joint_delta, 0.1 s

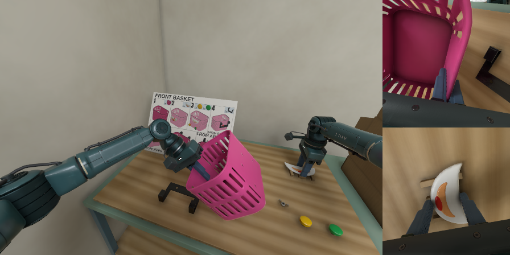R joints 82 51 -94 40 -85 80 105, 544 -537 36, 0 0 -100, 89 -45 0, 50. L joints 75 11 -75 71 110 -72 -151, 472 -103 124, -28 -65 -71, 27 66 -70, 2. Torso joints 378. Base. Camera 120 -12 503, 87 -12 -48, -13 -99 0

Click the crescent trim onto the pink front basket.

R516507500513496514506490 L499502502502502501499498 B500500500
